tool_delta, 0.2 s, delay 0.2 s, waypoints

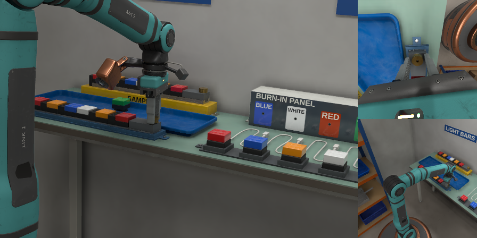R -51 397 1468, 0 100 0, -27 0 -96, 36. Camera 453, 1 26 97, 100 -5 0

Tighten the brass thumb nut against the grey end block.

R500500500500500378478
